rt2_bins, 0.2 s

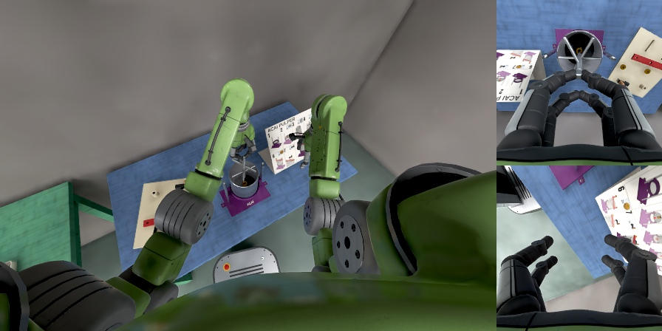R 447 -330 298, 0 0 -100, 97 -22 0, 76, tips 18 -46 146, 18 46 146, -18 46 146, -18 -46 147. L 469 -66 370, 0 0 -100, -29 96 0, 2, tips 18 8 146, 18 -10 147, -18 -5 145, -18 5 145. Base. Camera 100 -16 911, 50 -11 -86, -21 -98 0

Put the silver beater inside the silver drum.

0 128 128 128 128 128 128 100 128 128 128 128 128 128 128 128 128 128 128 128 128 128 103 127 128 128 255 128 128 128 128 128 128 128 128 128 128 128 128 128 128 128
